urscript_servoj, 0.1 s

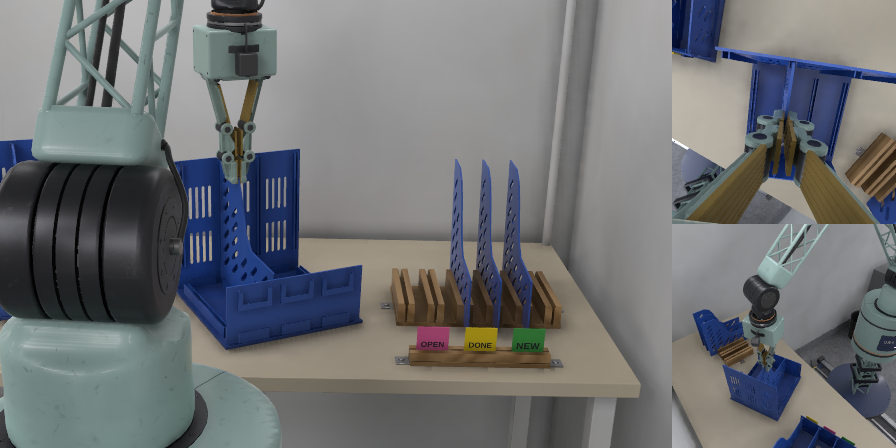R joints 60 36 101 0 44 -31, 422 -667 246, 0 0 -100, -48 -88 0, 2. Torso joints 219. Base. Camera -585 537 693, 52 -79 -33, -83 -56 3
servoj([1.0398, 0.6291, 1.7555, 0.0021, 0.7593, -0.5441])
rq_move(252)
set_torso([0.219])
set_base([0.000, 0.000, 0.0000])

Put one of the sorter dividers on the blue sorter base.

servoj([1.0394, 0.6412, 1.7634, 0.0011, 0.7379, -0.5437])
rq_move(255)
set_base([0.000, 0.000, 0.0001])
